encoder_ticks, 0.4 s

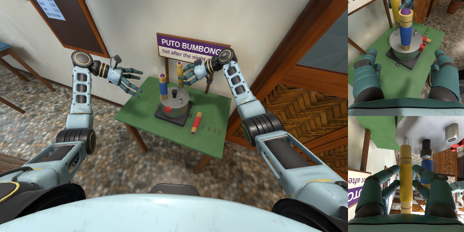R joints 57 8 -25 56 -108 77 28, 651 -14 241, 21 79 -58, -98 20 -7, 24, tips 19 -20 131, 19 20 131, -19 20 131, -19 -21 131. L joints 41 22 2 76 76 -102 26, 574 206 252, 17 -82 -55, -98 -20 0, 112, tips 18 66 131, 19 -66 131, -19 -66 131, -19 66 131. Torso joints 689. Camera 127 5 628, 57 3 -82, 6 -100 0
2701,2136,1762,2683,820,2921,2367,24,19,-20,131,19,20,131,-19,20,131,-19,-21,131,2512,2300,2067,2918,2913,885,2342,112,18,66,131,19,-66,131,-19,-66,131,-19,66,131,689

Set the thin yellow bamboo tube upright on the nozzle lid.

2673,2115,1789,2673,835,2858,2409,24,19,-20,131,19,20,132,-19,8,127,-19,-9,127,2512,2300,2067,2918,2913,884,2342,112,18,66,131,19,-66,131,-19,-66,131,-19,66,131,689
